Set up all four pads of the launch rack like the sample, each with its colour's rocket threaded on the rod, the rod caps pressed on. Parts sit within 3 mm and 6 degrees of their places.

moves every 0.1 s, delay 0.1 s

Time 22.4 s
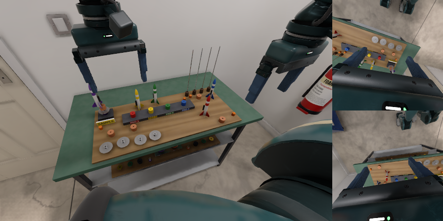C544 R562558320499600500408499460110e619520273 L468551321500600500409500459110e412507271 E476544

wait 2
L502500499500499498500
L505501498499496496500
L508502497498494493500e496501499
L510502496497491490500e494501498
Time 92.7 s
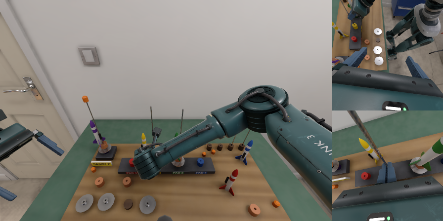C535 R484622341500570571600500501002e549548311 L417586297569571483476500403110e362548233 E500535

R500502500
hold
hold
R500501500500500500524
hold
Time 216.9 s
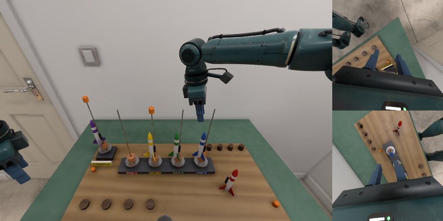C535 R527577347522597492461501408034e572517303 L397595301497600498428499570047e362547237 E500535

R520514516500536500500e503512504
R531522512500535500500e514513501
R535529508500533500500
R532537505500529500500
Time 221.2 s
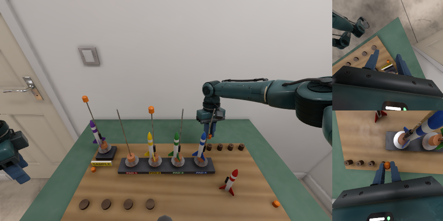C535 R546610360506598479404501474017e576537307 L397594301497600498428499570047e362547237 E500535

R500449504500511500500
R496449502500521500500
R492449499499529500500
R489450495499534500500e502475492
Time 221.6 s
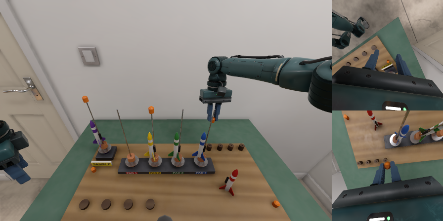C535 R544588360499597478400500503017e577528305 L397595301497600498428499570047e362547237 E500535

R486453492500535500500
R482456488500536500500
R479460484500537500500
R477465480500537500500e511473483
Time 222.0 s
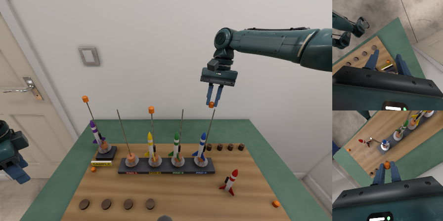C535 R537568355487598482416499554017e580516300 L397594301497600498428499570047e362547237 E500535

R475471476499535500500e510473481
R475479472499529500500
R475487469500522500500
R477497466500513501500
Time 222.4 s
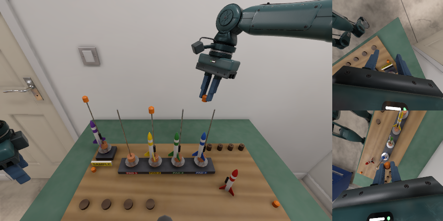C535 R526558344480597489446498584017e585506292 L397595301497600498428499570047e362547237 E500535

R479504466
R486507474e503493493
R492506484
R497504493
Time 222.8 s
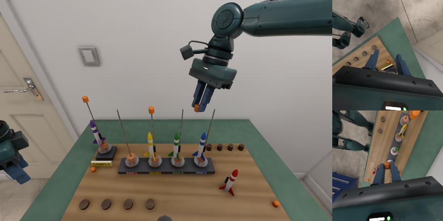C535 R519561332479597490450498587017e587503288 L397595301497600498428499570047e362547237 E500535

hold
R500500500
hold
R499500501
R495501505
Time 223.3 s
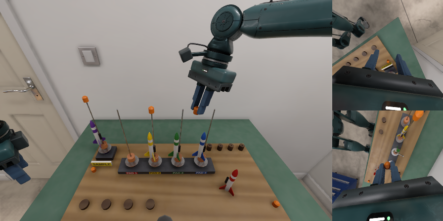C535 R519561332478597490450498587017e587503288 L397595301497600498428499570047e362547237 E500535

R490501510
R484502516
R482502518
R485501514
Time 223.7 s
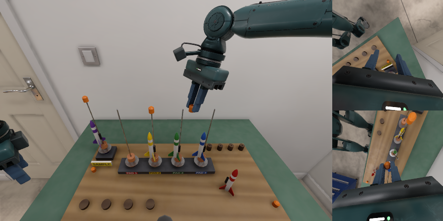C535 R514562337479597489450499586017e580505293 L397595301497600498428499570047e362547237 E500535

R491501509
R496500505
R498501502
R499503501
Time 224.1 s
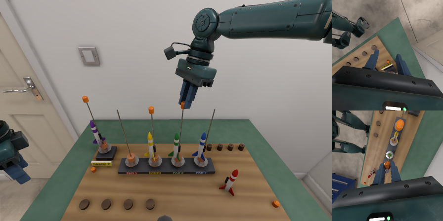C535 R510562340478597490450498586017e577505295 L397595301497600498428499570047e362547237 E500535

R500505500
R500506500
R500506500
hold
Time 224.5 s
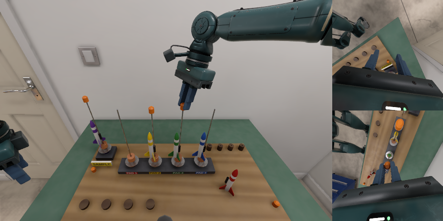C535 R510564341478597490450498586017e577506295 L397595301497600498428499570047e362547237 E500535

hold
hold
R500502500
R499504499
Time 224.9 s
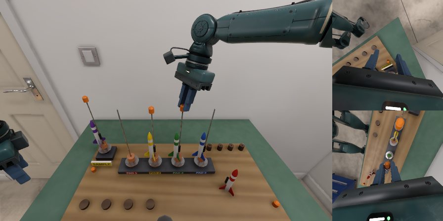C535 R510565341478597490450498586017e577507296 L397595301497600498428499570047e362547237 E500535

R499504499
R500504499
hold
R500502500499500499500
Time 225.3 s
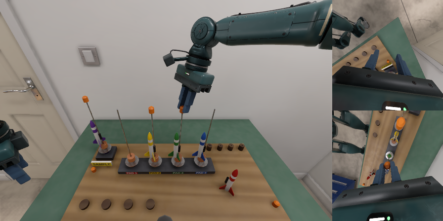C535 R510566340478597490450498586017e577507296 L397595301497600498428499570047e362547237 E500535

hold
hold
R500502499500500500500
R500504499
